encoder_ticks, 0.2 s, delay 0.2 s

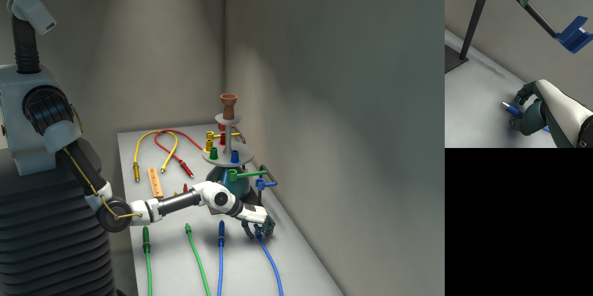R joints 18 22 80 4 -48 22, 570 -431 20, 21 -7 -98, 92 -34 22, 34, tips 15 22 124, 24 71 125, 6 72 125, -10 40 66, -22 39 59. Torso joints 330. Base. Camera -134 -1401 922, 45 78 -44, 87 -50 1
2250,2294,2955,2094,1499,2301,34,15,22,124,24,71,125,6,72,125,-10,40,66,-22,39,59,330,0,0,2048

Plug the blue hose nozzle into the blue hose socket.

2249,2293,2954,2092,1502,2303,22,15,29,124,24,65,125,6,63,125,-10,40,66,-21,39,59,330,0,0,2048
